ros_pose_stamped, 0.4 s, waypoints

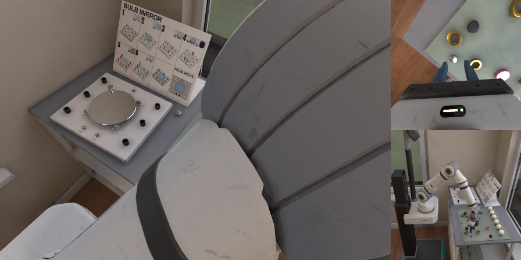R 477 -241 79, 0 0 -100, 58 82 0, 40. Base. Camera 205 -106 671, 50 26 -82, 56 -82 8
pose: {position: {x: 0.4767, y: -0.2410, z: 0.0790}, orientation: {x: 0.304, y: 0.953, z: 0.000, w: 0.001}}
gripper: {position: 0.0400}
base: {forward: 0.0000, left: 0.0000, turn_left: 0.000}

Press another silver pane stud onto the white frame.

pose: {position: {x: 0.4826, y: -0.2958, z: 0.0452}, orientation: {x: 0.336, y: 0.942, z: -0.001, w: 0.000}}
base: {forward: 0.0004, left: 0.0000, turn_left: 0.000}
